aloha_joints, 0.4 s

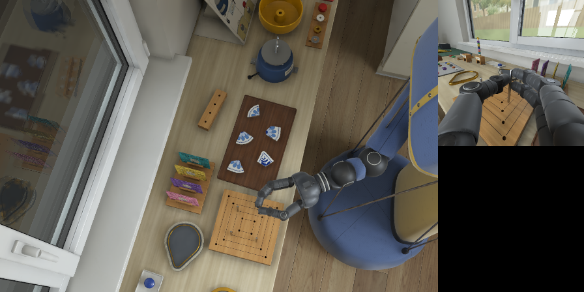R joints -11 11 -61 101 32 2 88, 492 240 115, 87 49 -7, 49 -87 0, 1, tips 0 -13 176, 15 11 178, -15 10 178. Torso joints 914. Camera 506 577 1625, 9 -32 -94, -99 -15 -5
[-0.185, 0.189, -1.066, 1.759, 0.565, 0.027, 1.543, 0.01, 0.000, -0.013, 0.176, 0.015, 0.011, 0.178, -0.015, 0.010, 0.178, 0.914]

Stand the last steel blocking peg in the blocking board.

[-0.188, 0.175, -1.080, 1.723, 0.561, 0.055, 1.546, 0.00, 0.000, -0.003, 0.172, 0.015, 0.004, 0.175, -0.015, 0.002, 0.174, 0.914]
